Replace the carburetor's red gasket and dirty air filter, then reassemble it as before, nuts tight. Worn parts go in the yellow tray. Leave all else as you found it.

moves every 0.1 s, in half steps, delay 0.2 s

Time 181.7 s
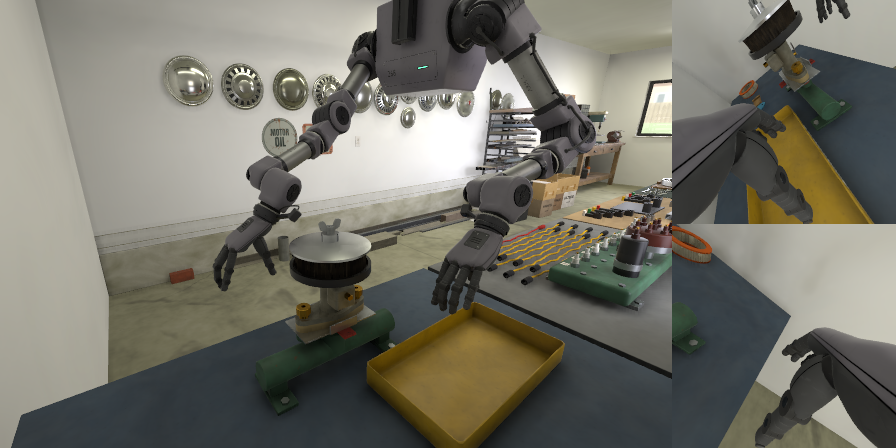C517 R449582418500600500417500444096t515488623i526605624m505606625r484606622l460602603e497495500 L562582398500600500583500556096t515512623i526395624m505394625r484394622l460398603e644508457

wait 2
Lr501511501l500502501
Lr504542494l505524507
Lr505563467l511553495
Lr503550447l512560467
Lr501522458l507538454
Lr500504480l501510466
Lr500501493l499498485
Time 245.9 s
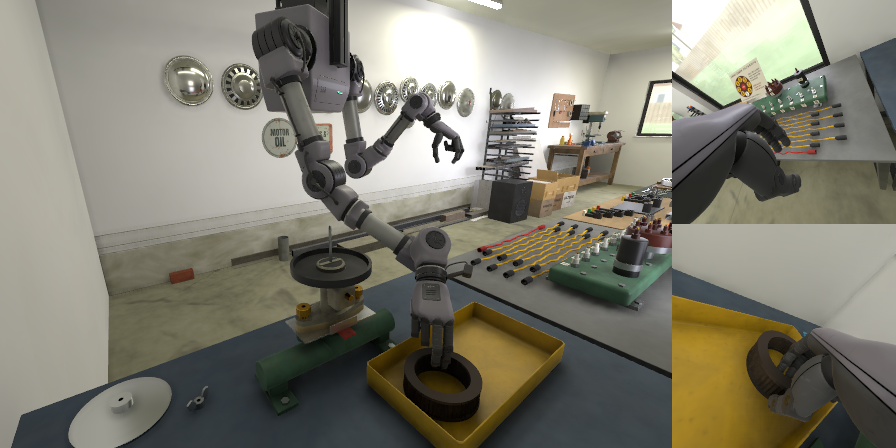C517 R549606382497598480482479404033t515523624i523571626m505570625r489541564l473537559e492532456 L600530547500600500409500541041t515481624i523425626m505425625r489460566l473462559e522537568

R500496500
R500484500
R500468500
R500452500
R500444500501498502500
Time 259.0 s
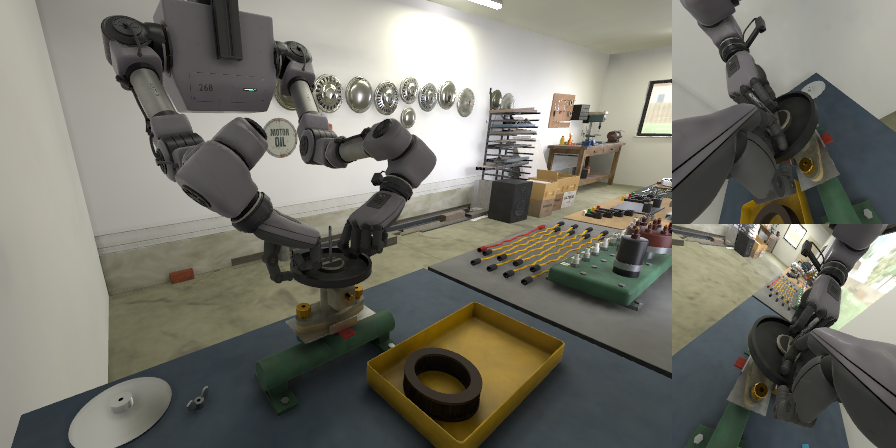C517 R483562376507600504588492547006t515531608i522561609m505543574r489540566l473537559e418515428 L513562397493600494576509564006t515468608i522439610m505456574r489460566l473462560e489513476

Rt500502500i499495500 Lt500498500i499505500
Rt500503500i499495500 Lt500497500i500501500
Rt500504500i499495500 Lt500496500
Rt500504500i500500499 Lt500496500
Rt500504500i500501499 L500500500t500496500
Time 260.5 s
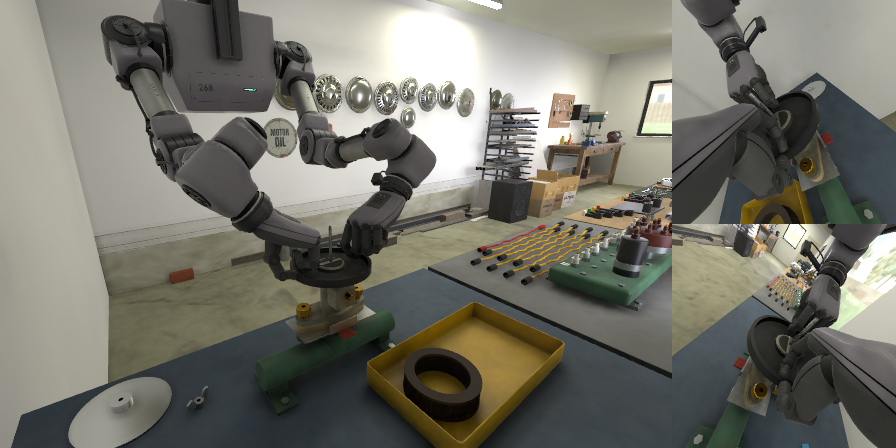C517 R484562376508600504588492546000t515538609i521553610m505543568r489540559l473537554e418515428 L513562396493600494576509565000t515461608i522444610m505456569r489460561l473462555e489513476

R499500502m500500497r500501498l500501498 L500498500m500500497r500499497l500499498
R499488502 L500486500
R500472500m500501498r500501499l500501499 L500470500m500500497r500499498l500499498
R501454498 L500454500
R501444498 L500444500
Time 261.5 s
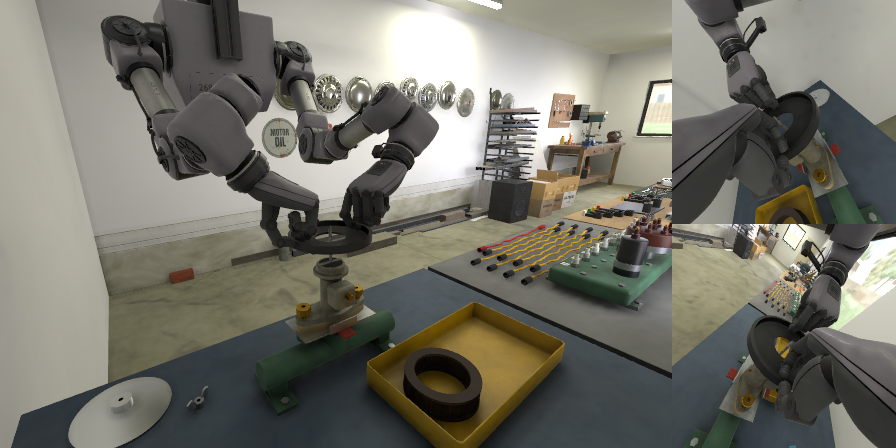C517 R483545376508600504588491547000t515538609i521553610m505544563r488542556l472539551e419514428 L513545396493600494576509564000t515460608i522445610m505455562r488458556l472460551e488512475

R500462500 L500462500
R500480500 L500480500
R500492500
hold
hold
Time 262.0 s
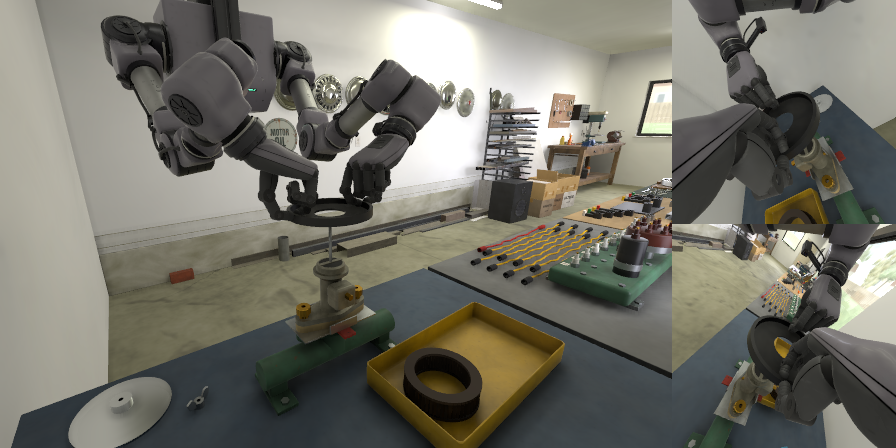C517 R483536376508600504588491547000t515538609i521553610m505544563r488542556l472539551e421511426 L513536396493600494576509564000t515460608i522445610m505455562r488458556l472460551e489510473

L500498500
hold
B496501500
B484501500
B468500500
B454500500
B448500500
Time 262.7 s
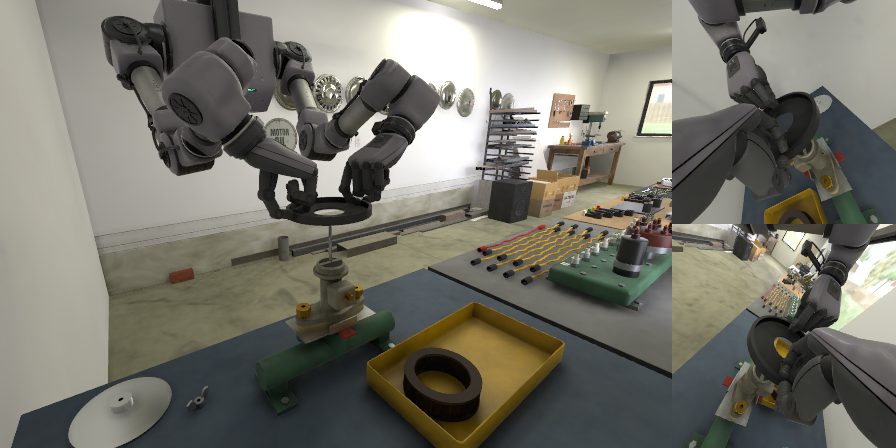C517 R483535378508600504588491547000t515538609i521553610m505544563r488542556l472539551e420511428 L512535398493600494576509564000t515460608i522445610m505455562r488458556l472460551e488510475

R500498500500498500500 B446501500
R500500500 B453501500
B464500500
B481500500
hold
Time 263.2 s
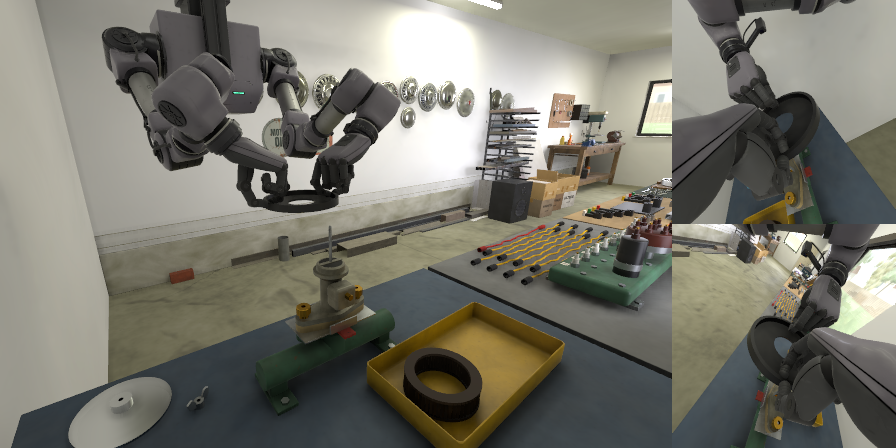C517 R467536400507600504588491547000t515538609i521553610m505544563r488542556l472539551e405511449 L497536420493600494576509564000t515460608i522445610m505455562r488458556l472460551e473510496

hold
Rt506526479m500501500r500501500l500501499
hold
hold
hold
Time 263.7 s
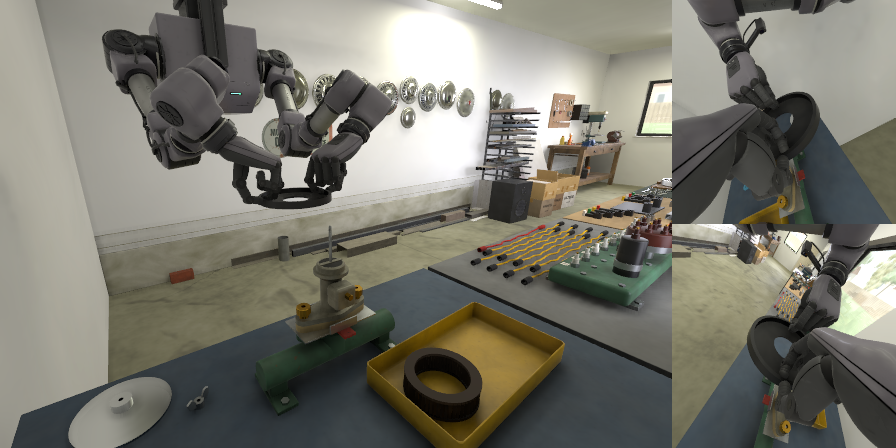C517 R465535404508600504588491547000t515538609i521553610m505545563r488543556l472540551e403511453 L494536424493600494576509564000t515460608i522445610m505455562r488458556l472460551e470510500

R500504500 L500502500
R500512500e500514500 L500512500e500512500
R500526500e500528500 L500526500e500528500
R500538500e500540500 L500538500e500540500
R500548500e500544500 L500546500e500544500
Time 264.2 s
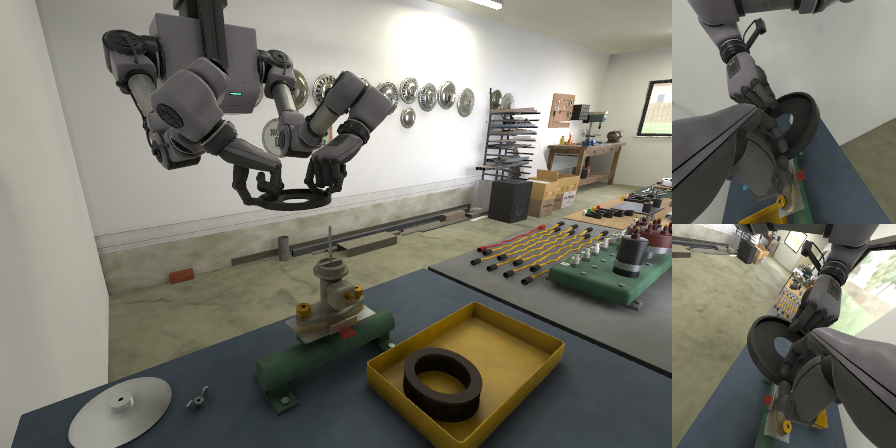C517 R465537404508600504588491547000t515538609i521553610m505545563r488543556l472540551e403512453 L494537424493600494576509564000t515460608i522445610m505455562r488458556l472460551e470511500

R500556500e499546502 L500556500e499546502
R500552500e499544502 L500552500e499544502
R500542500e500542500 L500542500e500542500
R501540498e500544500 L501538498e500542500
R500540500e500542500 L500540500e500542500
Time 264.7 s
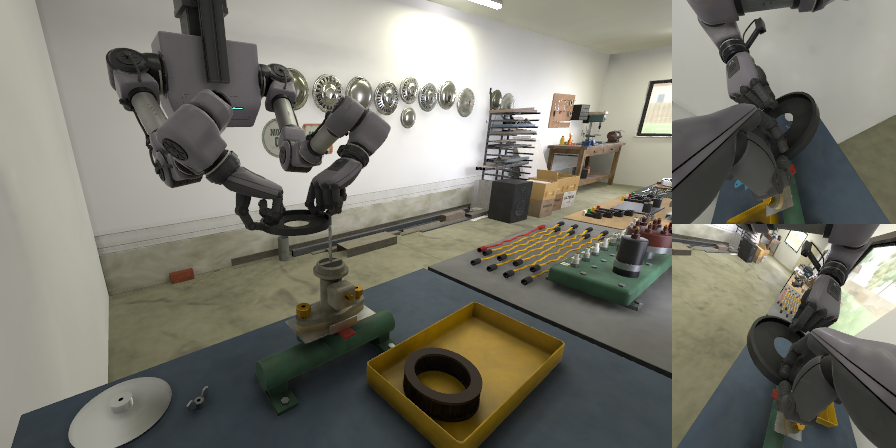C517 R465550404508600505588491547000t515538609i521553610m505545563r488543556l472540551e402524453 L494550424493600495576509564000t515460608i522445610m505455562r488458556l472460551e470523500

R500540500e500542500 L500540500e500542500
R500544500e500544500 L500544500e500544500
R500544500e500544500 L500544500e500544500
R500542500e500542500 L500542500e500542500
R500542500e500542500 L501542498e500542500
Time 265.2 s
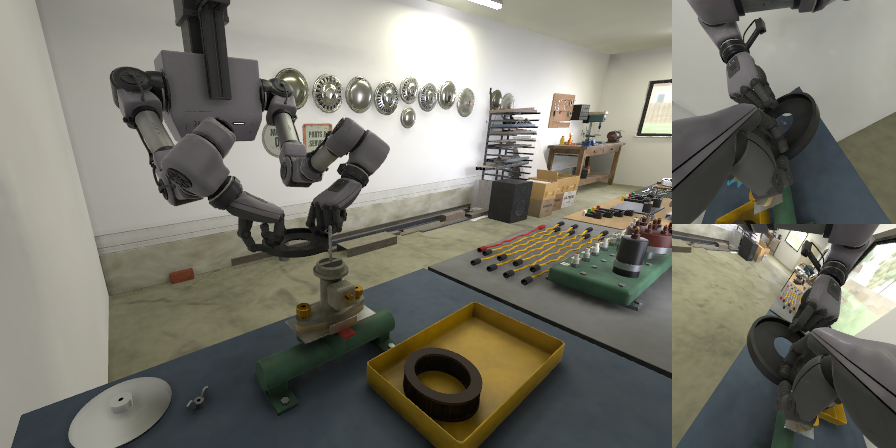C517 R465561404508600504588491547000t515538609i521553610m505545563r488543556l472540551e402535453 L494561424493600494576509564000t515460608i522445610m505455562r488458556l472460551e470534500

R500542500e500542500 L501542498e500542500
R500538500e501542498 L500536500e501542498
R500526500e502538497 L500526500e500538497
R501512498 L500512500
R501504498
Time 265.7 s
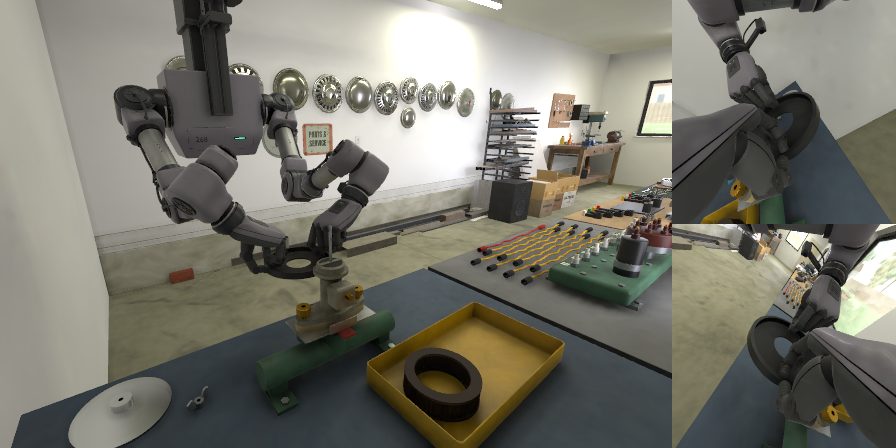C517 R465573404508600504588491547000t515538609i521553610m505545563r488543556l472540551e402547453 L494573424493600494576509564000t515460608i522445610m505455562r488458556l472460551e470546500

L501500498
Lt506475482i498526477r500499500
hold
hold
R497508505 L497508505
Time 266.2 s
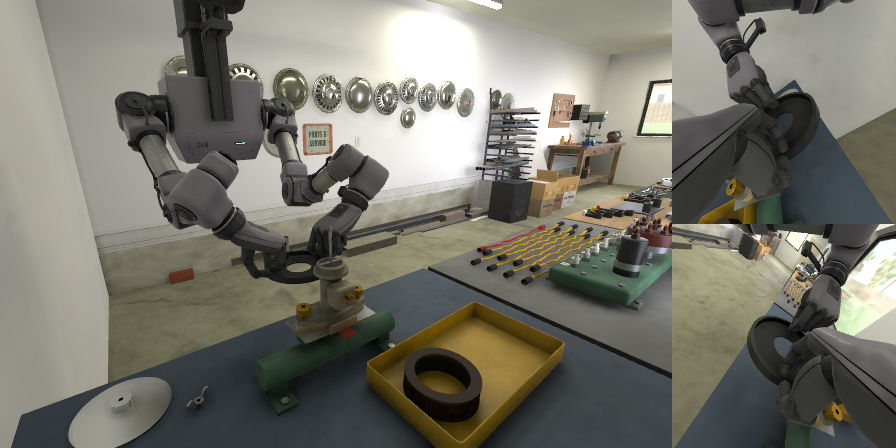C517 R465574404508600504588491547000t515538609i521553610m505545563r488543556l472540551e403550453 L494574424493600494576509564000t515460608i522445610m505455562r488457556l472460551e470548500

R491520513 L491522513
R485540521500500503500 L486540520502502501500
R484556523 L484558523
R489566516 L489568516
R494572508 L494572508
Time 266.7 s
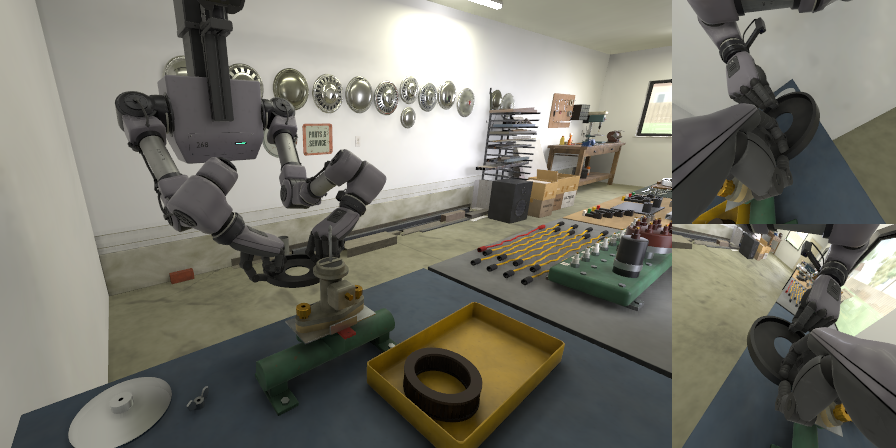C517 R463579406507600504588492547000t515538609i521553610m505545563r488543556l472540551e401553456 L493579426493600495576509564000t515460608i522445610m505455562r488457556l472460551e469551502

R500572500 L501570498
R505568493 L506566492500500500500
R509564487 L509566487
R511560484 L511560484
R511554484 L511552484
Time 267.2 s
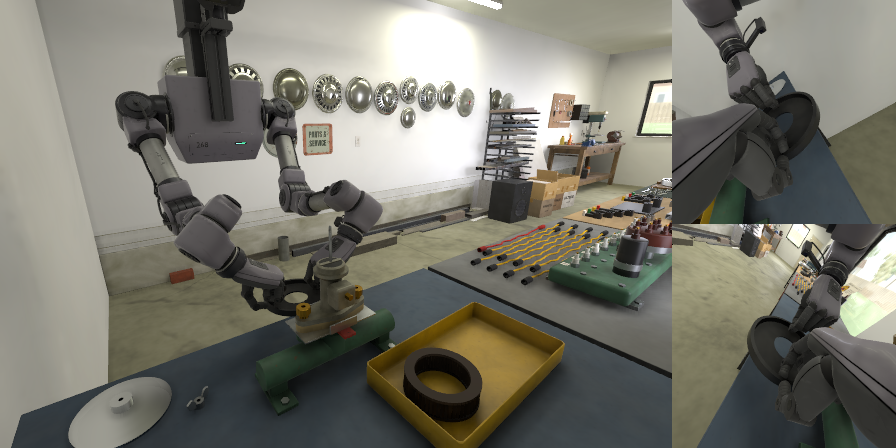C517 R462597408507600505588492547000t515538609i521553610m505545563r488543556l472540551e398556459 L491597428492600495576509564000t515460608i522445610m505455562r488457556l472460551e467555506

R508546489 L506546487
R503540492 L503538492
R501534498 L501534498
R500522500 L501522498
hold
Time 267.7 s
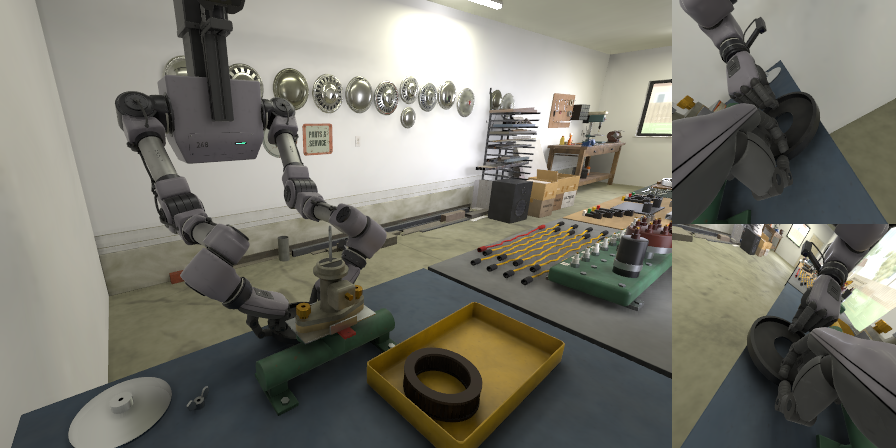C517 R464612404507600505588492546000t515538609i521553610m505545563r488543556l472540551e399553454 L493612424492600495576509564000t515460608i522445610m505455562r488457556l472460551e472551503

hold
hold
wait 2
R500500500
hold
hold
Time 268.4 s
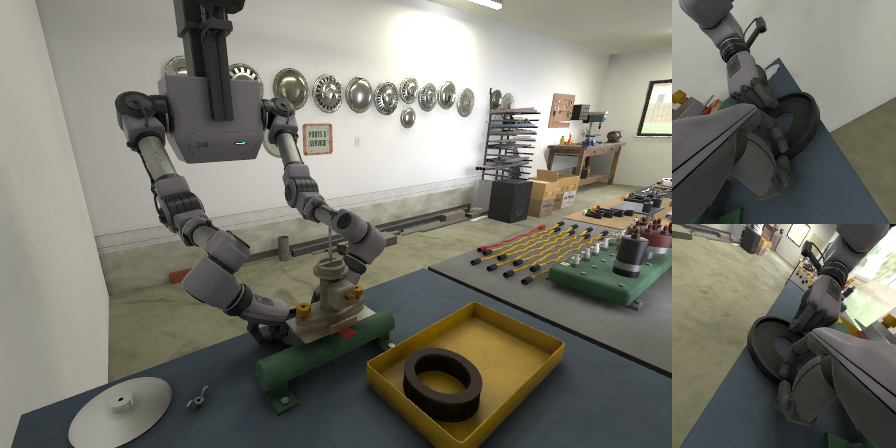C517 R464614404507600505588492546000t515538609i521553610m505545563r488543556l472540551e399553454 L494615424492600495576509564000t515460608i522445610m505455562r488457556l472460551e472550502

R498500499t507526481i498475479 Lt506476483i498525478
R498500499500500500500t503514492i499486492 L500500500t503487493i499514491
Rt500499500i500499500 Lt500501500i500501500
R500500500i500501500 Li500499500
Rt500499500 Lt500501500
Rt500499499i500502499 Lt500501500i500498500
Rt500498499i500502499 Lt500502500i500498500
Rt500495499i500506499m500500501r500499501l500500501 Lt500506500i500495500m500500501r500501501l500500501
Rt501493500i501508500m500499505r500498505l500499504 Lt501509500i501493499m500501506r500502505l500501504
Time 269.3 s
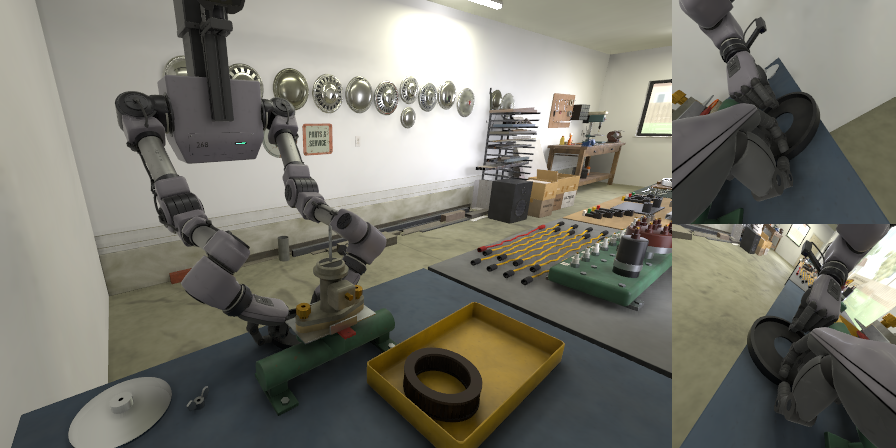C517 R464614404507600505588492546000t515536609i522555610m505545563r488543556l472540551e399553454 L494615424492600495576509564000t515462609i522443611m505455562r488457556l472460551e472550502

Rt501491501i501510500m500500506r500499505 Lt501510500i501491499r500503507
Rt500490501i501510500m500500506r500499505l500499504 Lt500511500i501490499m500500506r500502507l500501505
Rt500490500i501510500m500500505r500499505l500499504 Lt500511502i501490500m500500506r500501505l500501504
Rt500490499i501510500m500499505l500499504 Lt500511500i501490500m500500505r500500503l500501504
Rt500489504i501511504r500499503l500499503 Lt500511504i501489505m500500504l500501503
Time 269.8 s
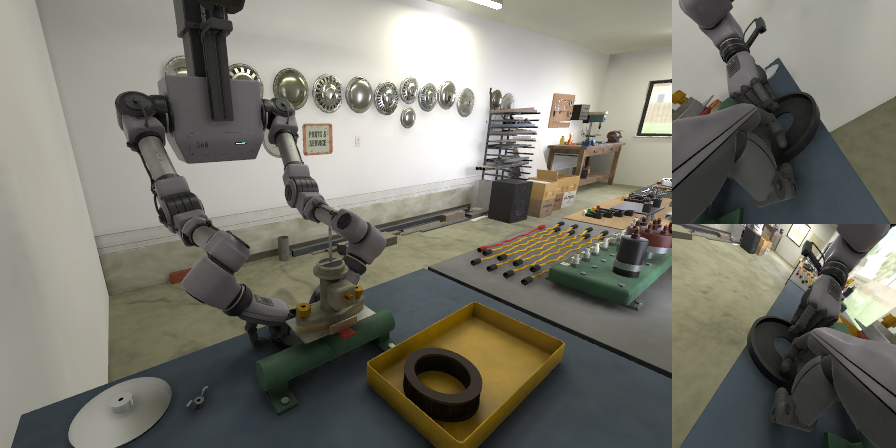C517 R464614404507600505588492546015t515526609i523566610m505545569r488542561l473539555e399553454 L494615424492600495576509564014t516474608i523433610m505456568r489460563l473461555e472550502

Rt500489508i501511508l500499502 Lt500510507i501490508r500500501
Rt500493507
hold
Rt499495503 Lt498507503
Rt498493502i500501501 Lt497508503
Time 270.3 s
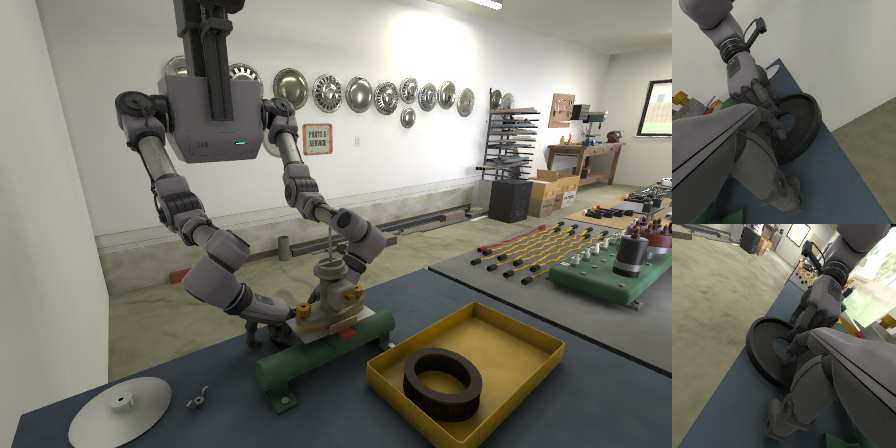C517 R465613404507600505588492546035t516513614i524583617m505544574r489540566l473538559e399552454 L494614424492600495576509564034t517486614i524417617m505456574r489460566l473462559e472550502

Lt497509503
Rt497492502 Lt496510502
Rt497491502 Lt495511502
R494508501t497490502 L500510507t495511502
R494498501t497490502 L500500507t495512501
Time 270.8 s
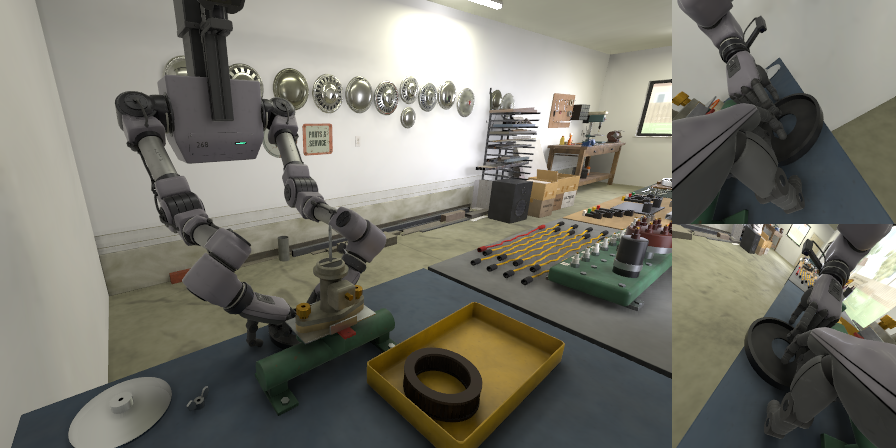C517 R465613404506600504588492546036t517513616i524584618m505544574r489540566l473537559e399552454 L494613423493600495576508564035t517487616i524416618m505456574r489460566l473462559e472550502

R494484501t497489501i500499499 L500484507t495512501
R493468503501502498500t498493500 L501468508499498502500t497509500
R490452500500506500500t500502499 L503454509499492502500t501498499
R481456499502516501500t501506499 L507456517502482501500t503493499
R472466502502528501500 L508464530503472500500t503493499
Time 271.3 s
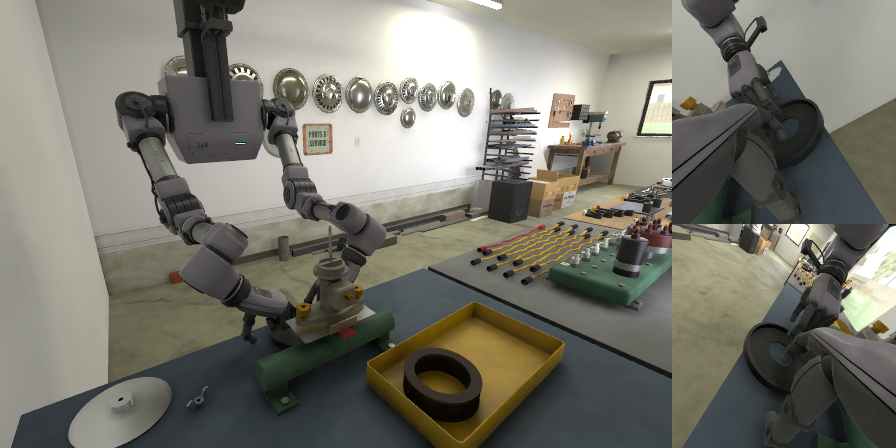C517 R464608404507600505589492545046t514502617i524583617m505544574r489540566l473537559e399554455 L494608425493600495575509565048t512499617i524416618m505456574r489460566l473462559e471552504

R458470505500534503500t501503499 L510468541503466500500
R451468505500536503500 L512466550503462500500
R446466504500536503500 L517464556503462500500
R442464503500536503500 L518462559503464500500
R438464505500536503500 L520462563503464500500
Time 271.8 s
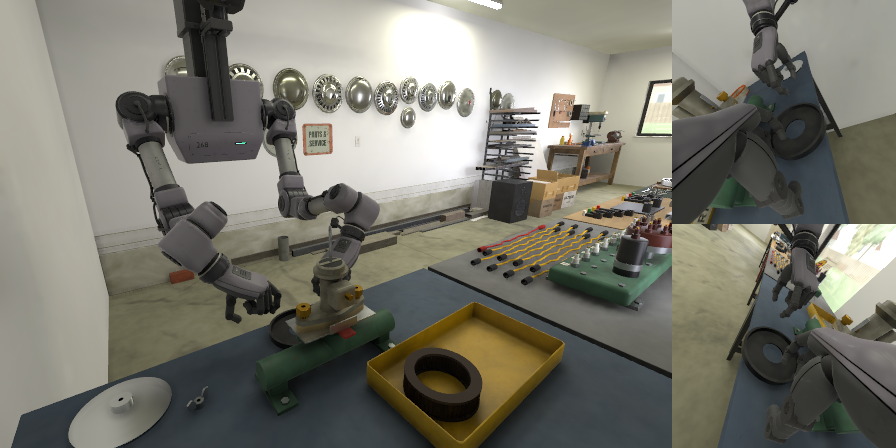C517 R454598405506600503598494519040t515509616i524583617m505544574r489540566l473537559e391563464 L497598435494600495554507584040t515491616i524416618m505456574r489460566l473462559e464562514

R435462506500536503500 L519462567503462500500
R431460508500538503500 L520460570503462500500
R431462508500536503500 L520460570504464501500
R431462508500536503500 L520460570504464501500
R434464508500536503500 L518462569503462500500
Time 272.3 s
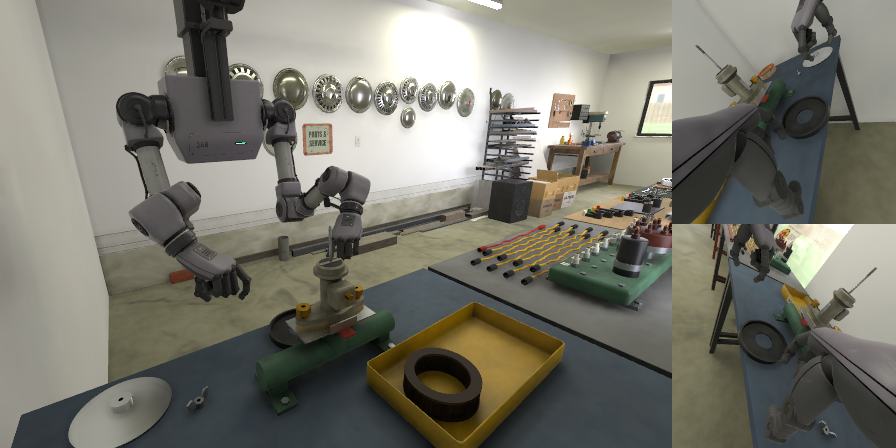C517 R436588407505600501599495485040t515509616i524583617m505544574r489540566l473537559e380570473 L502587452497600495522505597040t515491616i524416618m505456574r489460566l473462559e459570528

R435466509500536503500 L516466567503462500500
R437466510500536503500 L514468564503464500500
R440468509500536503500 L517468560504464498500
R445472508500536503500 L514472556506464499500
R448472508500536503500 L511474554503462500500
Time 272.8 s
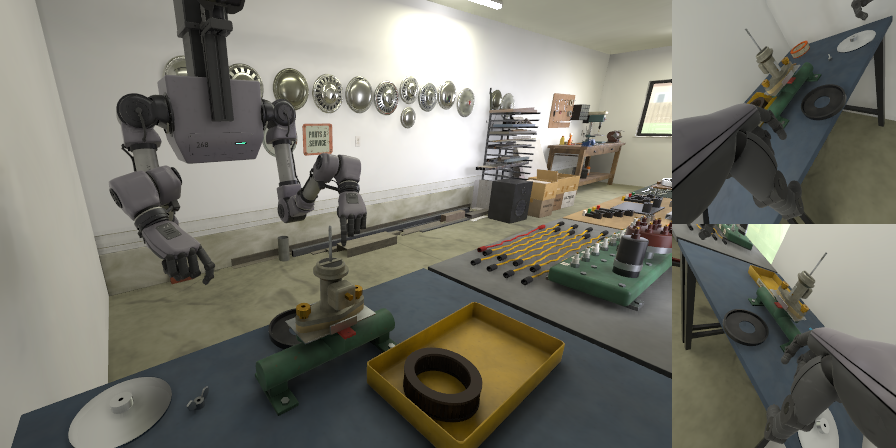C517 R419578409503600500588497453040t515509616i524583617m505544574r489540566l473537559e368574479 L507577470498600496488503599040t515491616i524416618m505456574r489460566l473462559e459574541

R452474510502536504500 L511478551503464500500
R456478511502536504500 L510480546503464500500
R462480510500536503500 L509480540503462500500
R465482508499530504500 L506484536503470500500
R467484509499520504500 L505486535503480500500
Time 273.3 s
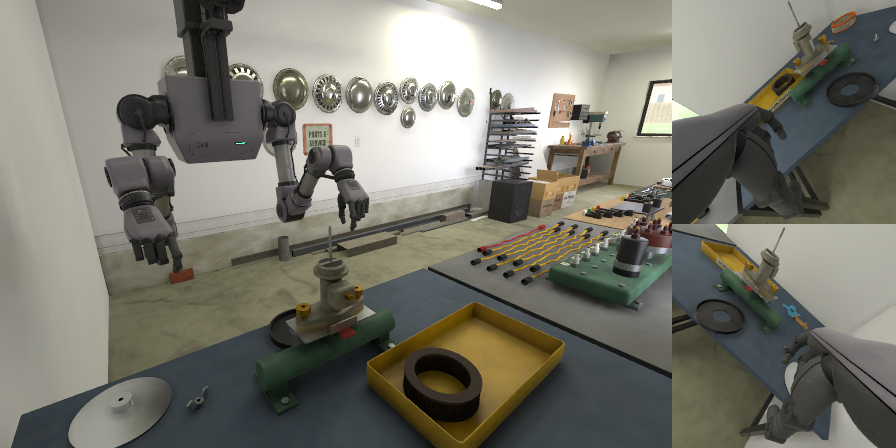C517 R406571412502600500568499426040t515509616i524583617m505544574r489540566l473537559e364575483 L510571484500600498454502589040t515491616i524416618m505456574r489460566l473462559e456575547

R478488507500510503500 L504490525503488500500
L502496511
R498498499500500500500
hold
hold
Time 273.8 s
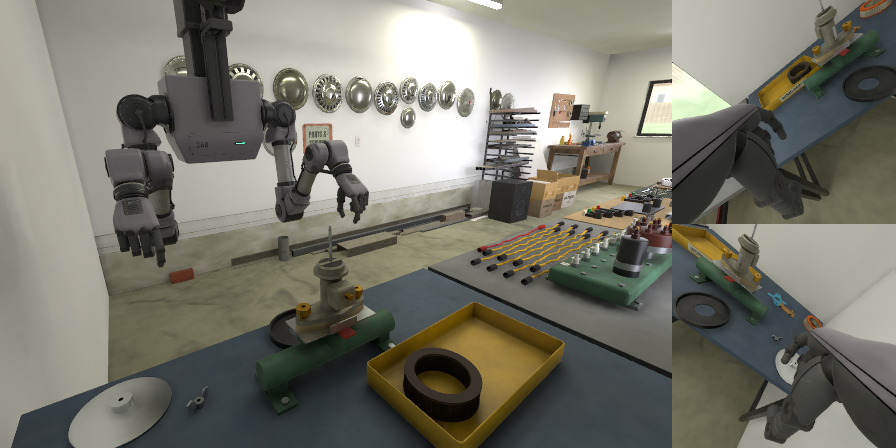C517 R400568413500600500557500418040t515509616i524583617m505544574r489540566l473537559e364576485 L511568490500600500442500582040t515491616i524416618m505456574r489460566l473462559e455576549

R500498500 L498496499
R501486498e501488498 L500486500e500486497
R501472498e500472500 L500472500e500472500
R500460500e500460500 L500460500e501460498
R499450502e503456495 L500450500e505456493
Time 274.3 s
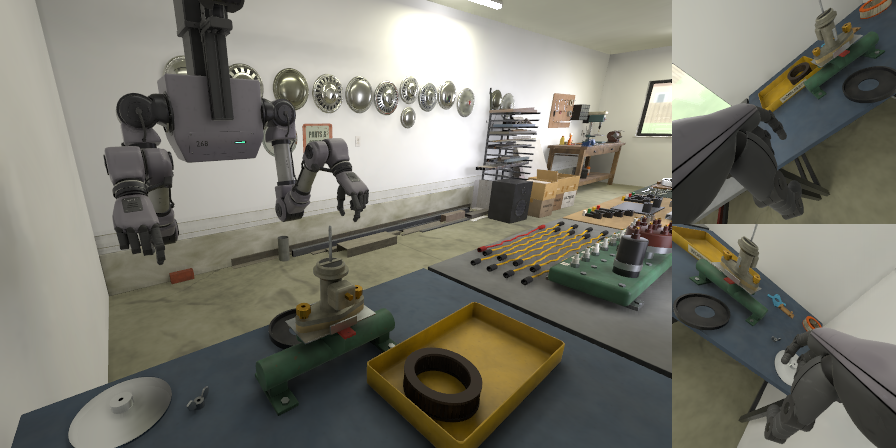C517 R400566413500600500558500418040t515509616i524583617m505544574r489540566l473537559e364575485 L511566490500600500443500582040t515491616i524416618m505456574r489460566l473462559e455575548

R500448500e505456493 L500448500e506456492
R501454498e502456497 L501452498e503456495
R500458500e500456500 L500458500e500456500
R500460500e499458502 L500462500e499458502
R500458500e499458502 L500460500e499458502
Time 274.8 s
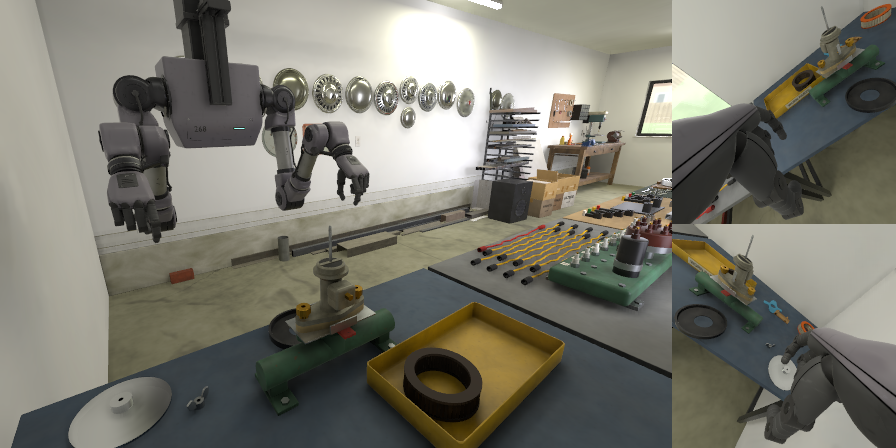C517 R400553413500600500558500418040t515509616i524583617m505544574r489540566l473537559e365563484 L511553490500600500443500582040t515491616i524416618m505456574r489460566l473462559e456563547

R500458500e499458502 L500458500e499458502
R500460500e500458500 L500458500e500458500
R500458500e500458500 L500458500e500456500
R500458500e500458500 L500460500e500458500
R500460500e500460500 L500460500e500460500
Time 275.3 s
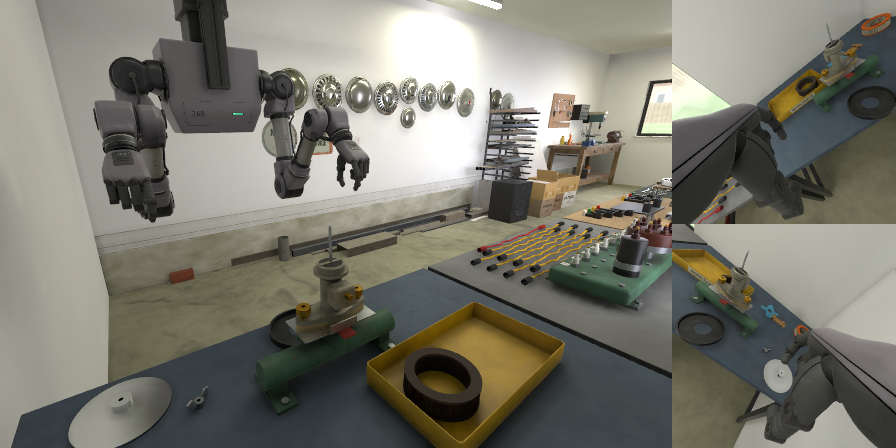C517 R400541413500600500558500418040t515509616i524583617m505544574r489540566l473537559e365550484 L511541490500600500443500582040t515491616i524416618m505456574r489460566l473462559e456550547

R500464500e498460503 L500464500e498460503
R500474500e493462510 L500474500e493462510
hold
hold
hold
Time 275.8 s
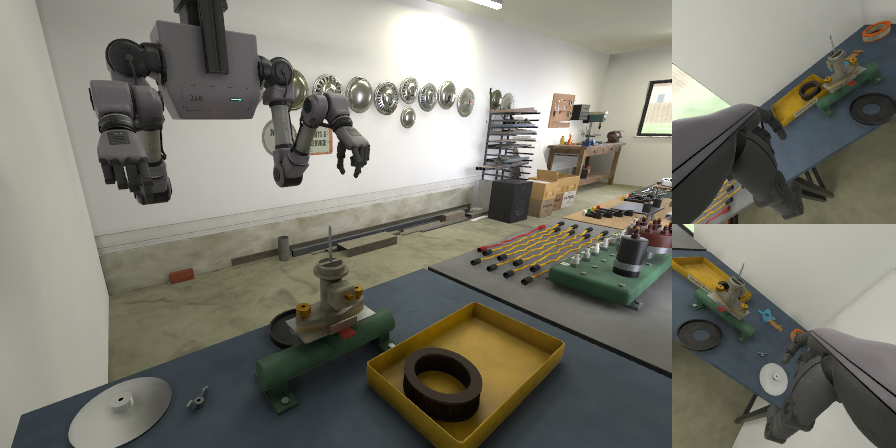C517 R400533413500600500558500418040t515509616i524583617m505544574r489540566l473537559e364541485 L511533490500600500443500582040t515491616i524416618m505456574r489460566l473462559e455541548

L501496498
hold
hold
Lt500501502i500497503m500500504
Lt500507506i501490507m500496522
Lt500515507i501487507m500473543
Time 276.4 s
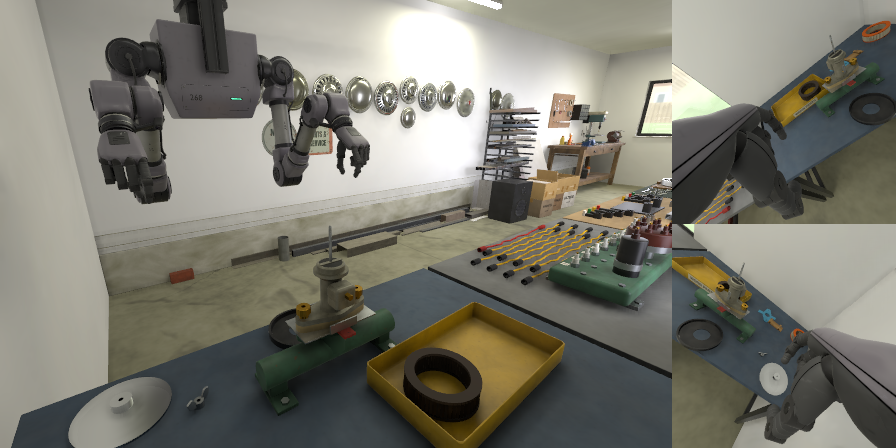C517 R400534413500600500558500418040t515509616i524583617m505544574r489540566l473537559e364541485 L511533490500600500443500582040t515491616i524416618m505456574r489460566l473462559e455541549

Lt500517505i501486504m500448544
Lt500513501m500445526
Li501494499m500465506
Lm500484500
hold
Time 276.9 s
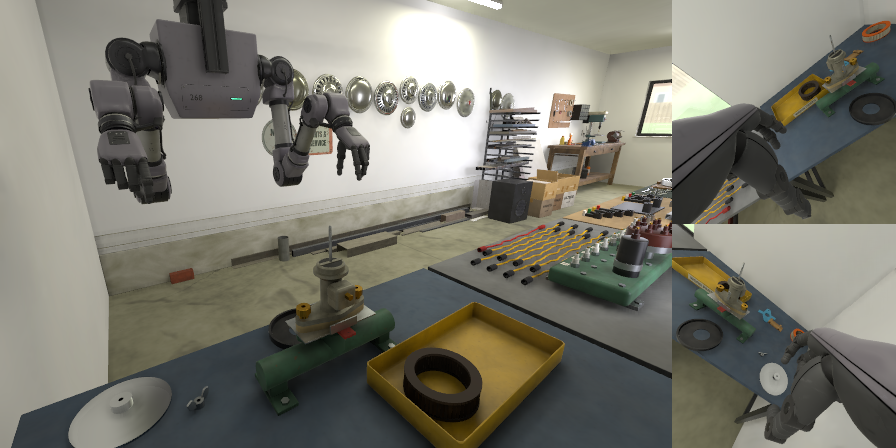C517 R400534413500600500558500418040t515509616i524583617m505544574r489540566l473537559e364541485 L511533490500600500443500582091t515510624i526397625m505410626r489460566l473462559e455541549

hold
Rt500499502i500504503m500500504 Lm500499500
Rt500493506i501511507m500503522
Rt500485508i501514508m500525543
Rt500483505i501514504m500549544
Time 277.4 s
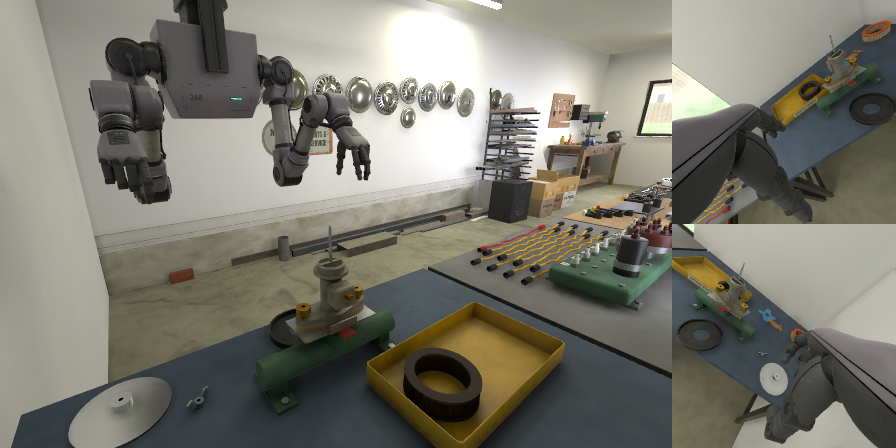C517 R400533413500600500558500418042t515508617i524586619m505543577r489540566l473537559e364541485 L511533490500600500443500582096t515512623i526395624m505394625r489460566l473462559e455541549

Rt500487501m500557527
Ri501506499m500536507
Rm500518500
hold
hold
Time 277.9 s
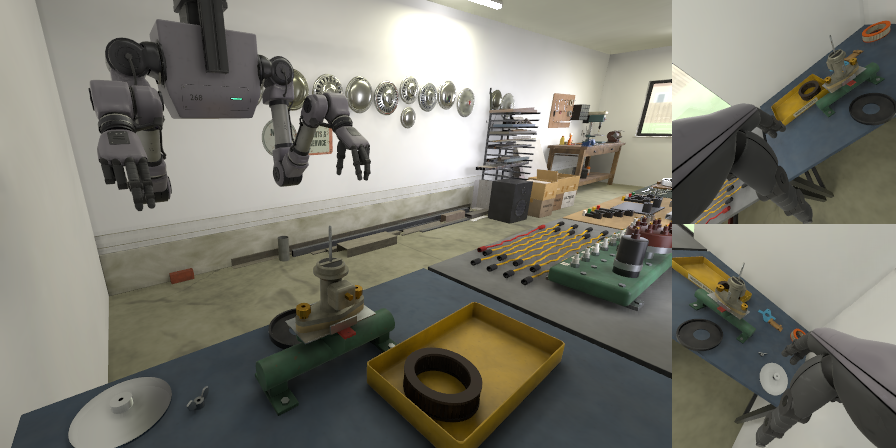C517 R400533413500600500558500418096t515489623i526604625m505601625r489540566l473537559e364541485 L511533490500600500443500582096t515512623i526395624m505394625r489460566l473462559e455541549

B503503505
B509512518
B517524536
B523535552
B527541560
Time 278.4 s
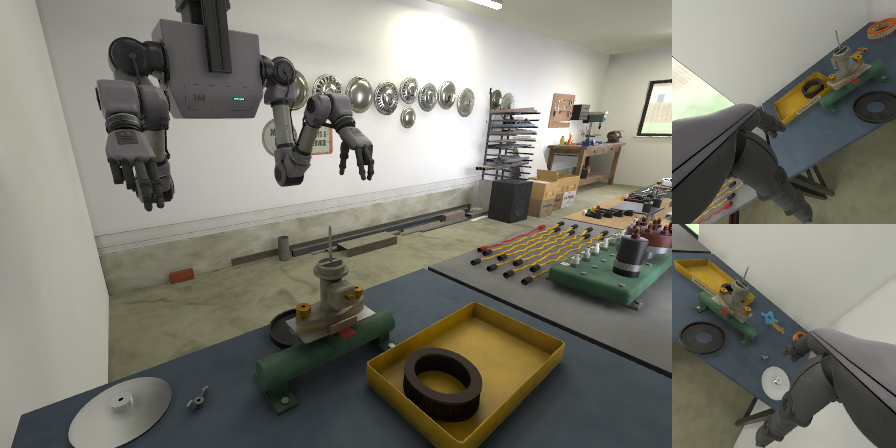C517 R407533413500600500560500420096t515488623i526605624m505606625r489540566l473537559e367541484 L515534494500600500440500580096t515512623i526395624m505394625r489460566l473462559e457541550

B527541559
R500500500 B523534550
B516524536
B507510517
hold
